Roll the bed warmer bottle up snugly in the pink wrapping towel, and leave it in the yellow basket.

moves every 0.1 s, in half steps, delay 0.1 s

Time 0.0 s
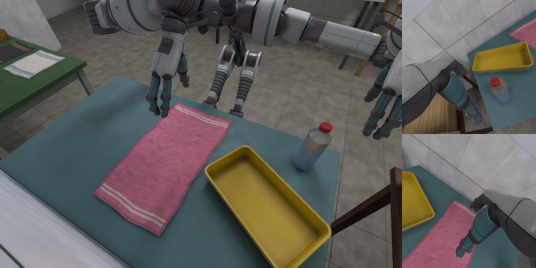C550 R483598369500600499457499410119t521486652i530630654m506630655e409577465 L617602350500600501543499590119t521513652i530370654m506370654e692610444

hold
B495500496
B482501487
B469502476
B464502472
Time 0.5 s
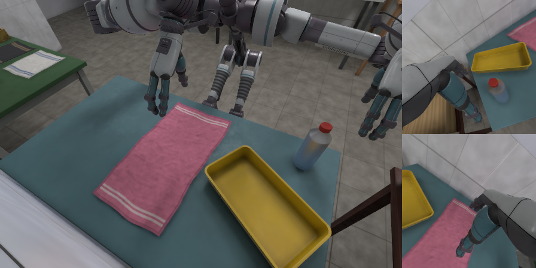C550 R479599375500600500454500411119t521486652i530630654m506630655e409577474 L613603352500600501546499589119t521513652i530370654m506370654e691610444

B472501479
hold
hold
hold
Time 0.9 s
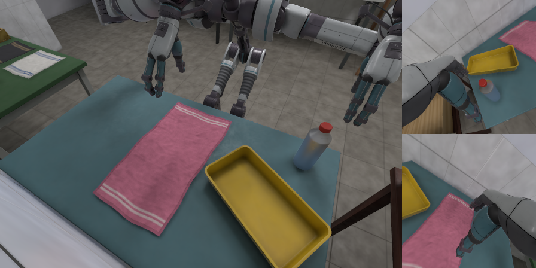C550 R477596388500600498451498413119t521486652i530630654m506630655e410577487 L610600360500600500549500587119t521514652i530370654m506370654e691610446

hold
hold
hold
hold
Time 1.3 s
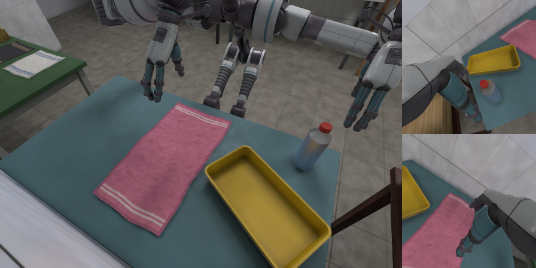C550 R477597386500600499451499413119t521486652i530630654m506630655e410577486 L610601358500600501549499587119t521514652i530370654m506370654e691610445

hold
hold
hold
L504504500502500504500t500499500i500501500m500501500
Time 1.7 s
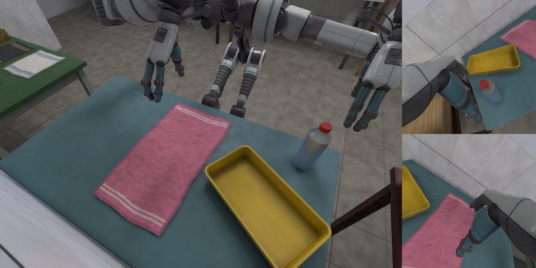C550 R477598386500600499451499413119t521486652i530630654m506630655e410577486 L610602357500600501549499587119t521514652i530370654m506370654e691610445

L507512493505500510500t500496501i500504501m500504500
L512526481510500517500t500493501i500507501m500508500
L516536474512500523500t500491501i500509501m500510500
L521546468517500528500t500489500i500510500m500511500
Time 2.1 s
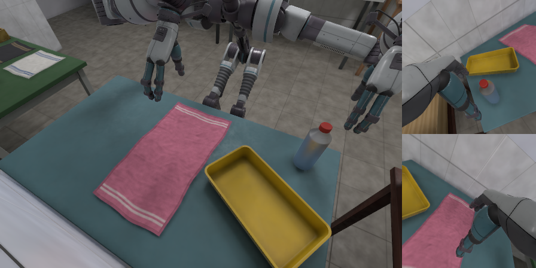C550 R477597386500600499451499413119t521486652i530630654m506630655e410577486 L611605355492600505549499587112t522508653i530376655m506376654e690614445

L525550465519500534500t500495500i500505500m500505500
L526554463520500536500t500495500i500503500m500505500
L525556465520500536500i500499500m500501500
L521556468520500536500t500493501i500503500m500502500
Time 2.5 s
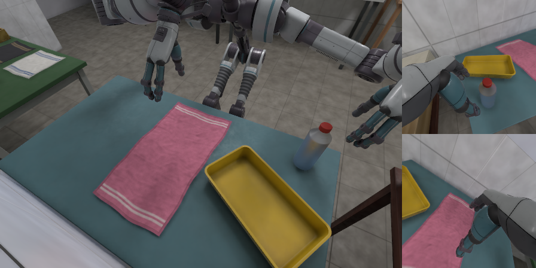C550 R477597386500600499451499413119t521486652i530630654m506630655e410577486 L615616348466592520550500587095t522499653i530384655m506384654e686629445

L515556472520500536500t500499500i500500499m500501500
L504556483520500536500i500499500
L493556493519498534500t500495500i500502500m500503500
L484550504517498530500t499500500m500501500
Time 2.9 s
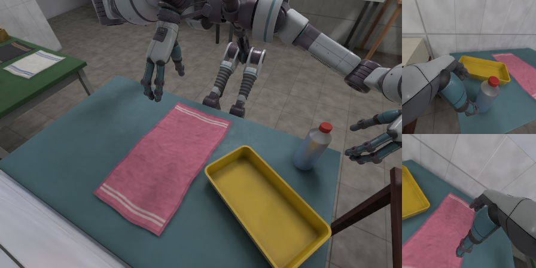C550 R477598386500600499451499413119t521486652i530630654m506630655e410577486 L616625345447579530550500587093t522497653i530384655m506385654e683638445

L481542508515500527500t500497500m500501500
L483530510512500521500t500503500
L489520507507500513500
L494508505503500506500
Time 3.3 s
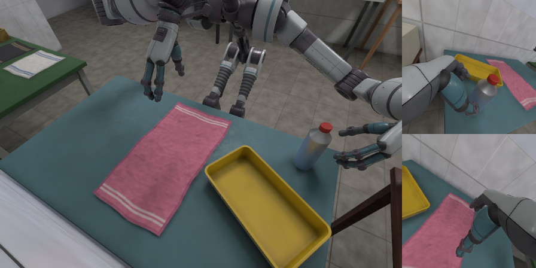C550 R477598386500600499451499413119t521486652i530630654m506630655e410577486 L612632347434566537549500587088t522495654i530387655m506387654e678650447

hold
hold
hold
L496504500
L492510505
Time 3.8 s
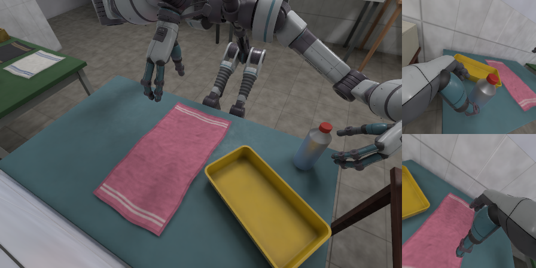C550 R477597386500600499451499413119t521486652i530630654m506630655e410577486 L612633347433565537549500587090t521497654i530387655m506387654e677652447

L485516510
L477522514
L472528517
L468534519
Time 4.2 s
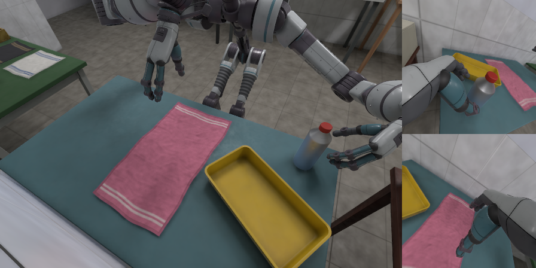C550 R477598386500600499451499413119t521486652i530630654m506630655e410577486 L609636349433565537549500587090t521497654i530387655m506387654e677655449

L466534519
L464534520i500501500m500502500
L468530519t500497500i500505500m500505500
L474526517
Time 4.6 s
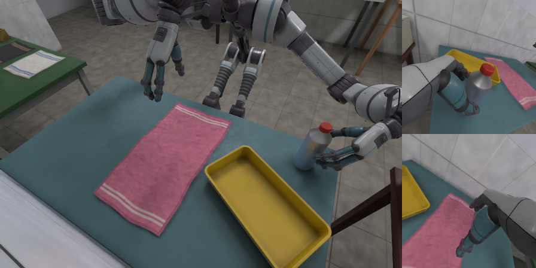C550 R477598386500600499451499413119t521486652i530630654m506630655e410577486 L601643353433565537549500587089t521497654i530388655m506388654e675662453

L481520512i500505500m500505500
L489512507t500497500i500505500m500505500
L494506503t500497500i500505500m500505500
Lt500497500i500505500m500505500
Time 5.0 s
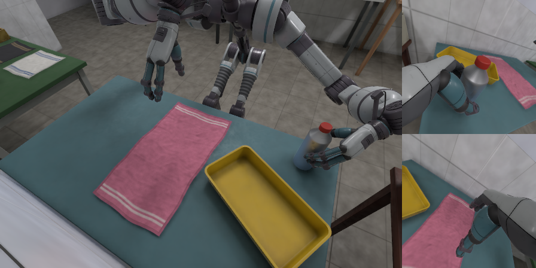C550 R477598386500600499451499413119t521486652i530630654m506630655e410577486 L598647356433565537549500587079t522493654i530395655m506394654e674664455

Lt500497500i500505500m500505500
Lt500497500i500505500m500505500
Lt500497500i500505500m499500500
Lt500496500i500505500m500499500
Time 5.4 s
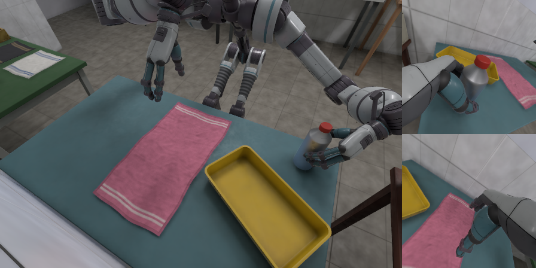C550 R477598386500600499451499413119t521486652i530630654m506630655e410577486 L598647356433565537549500587070t522490654i530400655m506399655e674664455

Lt500496500i501500500
Lt500496500i500499500
Lt500496500i500504500m500502500
R498502502t500503501i500497501m500497500 L500494500t501485499i500512499m500506499
R495506509t500506501i500493501m500493500 L498484500500500498500t501474496i500519497m500510498
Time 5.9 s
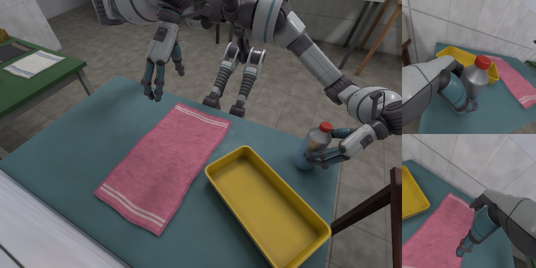C550 R477598386500600499451499413119t521487652i530629654m506630654e409577486 L598647356433565537549500587065t521486654i530403655m506400654e674664455

R490512517t500510501i500490501m500490500 L496464502498500496500t502471495i500520496m500509498
R485516528t500511501i500490500m500489500 L494438503495500492500t504469495i500521496m500511498
R478522540t500511500i500491500m500489500 L488418505493500491500i500521496
R472526547t500511500i500490500m500489500 L484404506493500487500
